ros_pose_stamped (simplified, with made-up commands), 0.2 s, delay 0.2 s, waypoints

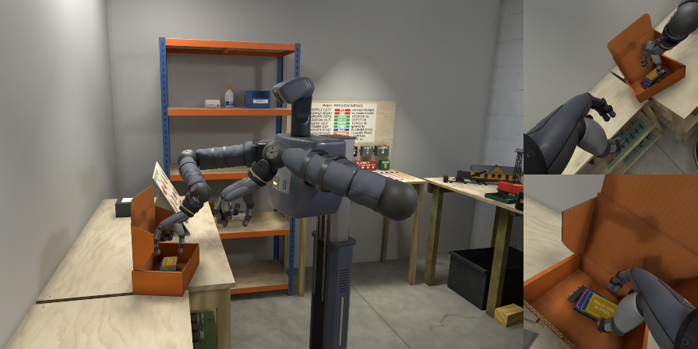R 521 -56 91, 9 20 -98, 96 -29 3, 57, tips 15 10 125, 24 82 126, 7 83 125, -10 40 66, -22 39 59. L 399 250 270, 0 -6 -100, -90 44 -3, 38, tips 15 -20 124, 23 -74 125, 6 -74 125, -10 -40 66, -21 -39 59. Base. Camera 768 1199 607, -42 -89 -20, -91 42 1
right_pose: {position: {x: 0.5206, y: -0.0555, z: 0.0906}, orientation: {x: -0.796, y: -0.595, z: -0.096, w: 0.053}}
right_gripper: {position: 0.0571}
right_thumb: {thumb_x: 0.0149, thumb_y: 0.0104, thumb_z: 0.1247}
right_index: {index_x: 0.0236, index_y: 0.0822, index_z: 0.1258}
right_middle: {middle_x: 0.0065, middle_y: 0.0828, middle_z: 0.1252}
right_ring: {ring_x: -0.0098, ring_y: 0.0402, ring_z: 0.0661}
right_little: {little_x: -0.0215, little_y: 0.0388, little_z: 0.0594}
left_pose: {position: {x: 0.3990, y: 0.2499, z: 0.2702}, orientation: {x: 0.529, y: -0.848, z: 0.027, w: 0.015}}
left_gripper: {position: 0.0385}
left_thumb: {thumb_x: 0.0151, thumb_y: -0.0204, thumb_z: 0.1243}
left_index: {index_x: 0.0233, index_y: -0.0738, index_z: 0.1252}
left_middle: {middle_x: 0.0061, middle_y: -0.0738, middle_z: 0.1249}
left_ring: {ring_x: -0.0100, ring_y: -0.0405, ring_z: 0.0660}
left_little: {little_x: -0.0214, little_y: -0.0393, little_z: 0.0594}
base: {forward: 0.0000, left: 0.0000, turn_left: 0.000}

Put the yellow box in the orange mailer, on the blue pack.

right_pose: {position: {x: 0.4711, y: -0.0434, z: 0.1306}, orientation: {x: -0.780, y: -0.608, z: -0.121, w: 0.084}}
right_gripper: {position: 0.0796}
right_thumb: {thumb_x: 0.0149, thumb_y: -0.0006, thumb_z: 0.1247}
right_index: {index_x: 0.0236, index_y: 0.0942, index_z: 0.1258}
right_middle: {middle_x: 0.0065, middle_y: 0.0948, middle_z: 0.1252}
right_ring: {ring_x: -0.0099, ring_y: 0.0410, ring_z: 0.0654}
right_little: {little_x: -0.0213, little_y: 0.0388, little_z: 0.0595}
left_pose: {position: {x: 0.4466, y: 0.1393, z: 0.3002}, orientation: {x: 0.518, y: -0.852, z: 0.062, w: 0.035}}
left_gripper: {position: 0.0282}
left_thumb: {thumb_x: 0.0151, thumb_y: -0.0241, thumb_z: 0.1243}
left_index: {index_x: 0.0233, index_y: -0.0690, index_z: 0.1252}
left_middle: {middle_x: 0.0061, middle_y: -0.0681, middle_z: 0.1249}
left_ring: {ring_x: -0.0100, ring_y: -0.0395, ring_z: 0.0660}
left_little: {little_x: -0.0211, little_y: -0.0395, little_z: 0.0593}
base: {forward: -0.0001, left: 0.0000, turn_left: 0.001}
